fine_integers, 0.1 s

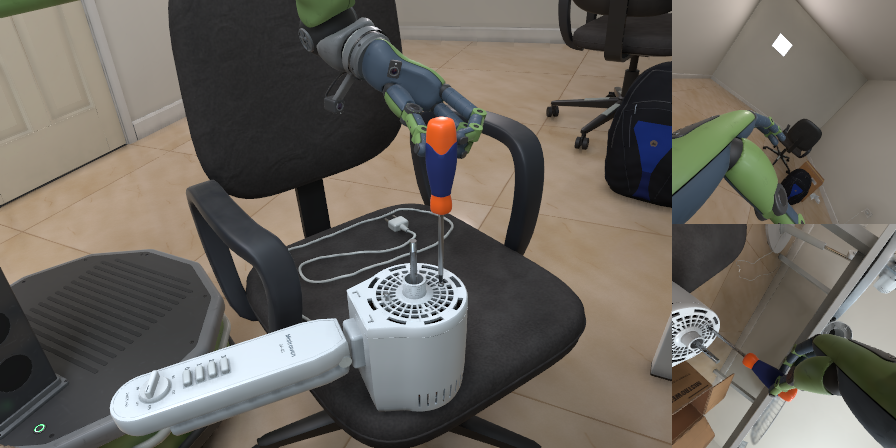R 63 -771 767, -88 -45 -14, 47 -84 -25, 21, tips 27 49 145, 24 87 145, 6 82 147. L 533 -86 1014, 38 -88 -27, -92 -36 -12, 118, tips 15 27 141, 23 -110 144, 6 -110 144. Camera -432 -980 987, 72 47 -52, 50 -86 -10
6314,-77089,76699,21189,8115,-19616,2057,2674,4877,14548,2363,8667,14540,568,8201,14663,53282,-8645,101408,16936,-12672,13900,11810,1511,2747,14094,2315,-11017,14383,612,-11026,14370

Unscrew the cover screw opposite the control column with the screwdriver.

6062,-77125,76470,20835,8666,-19309,559,2768,8859,13054,2309,6349,14177,603,6605,14209,53276,-8679,101403,16934,-12676,13892,11810,1511,2747,14094,2315,-11017,14383,612,-11026,14370
